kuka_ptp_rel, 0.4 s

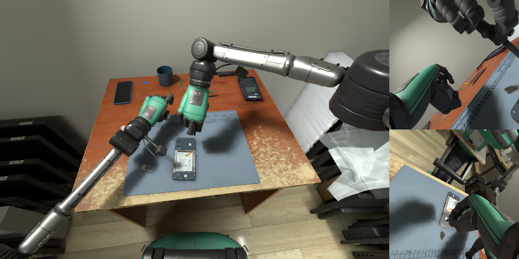R joints 93 16 -95 71 119 -92 -117, 464 -5 850, 8 7 -99, -97 21 -6, 0, tips 13 38 125, 21 48 122, 4 54 123, -9 33 67, -19 34 62. L joints 13 29 -27 104 -3 -8 23, 582 94 824, 73 -26 -63, -52 38 -76, 10, tips 17 -29 107, 18 -65 108, 6 -43 74, -10 -40 66, -21 -40 60. Torso joints 218. Base. Head 0 44. Camera 148 0 1259, 60 0 -80, 0 -100 0

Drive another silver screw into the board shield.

R: GRIP(0.4)
L: GRIP(10.3)
